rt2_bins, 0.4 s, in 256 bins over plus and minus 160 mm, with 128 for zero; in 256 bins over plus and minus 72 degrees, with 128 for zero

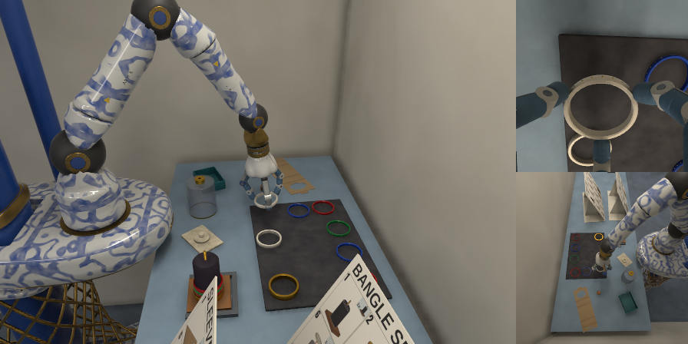R 486 131 77, 13 4 -99, 89 -44 10, 66, tips 0 -42 146, 34 20 146, -36 20 147. Base. Camera 395 -754 673, 7 86 -50, 100 -9 -2

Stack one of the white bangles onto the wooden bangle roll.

0 99 78 167 130 110 129 164 128 128 128 128 128 128 128 128 128 128 128 128
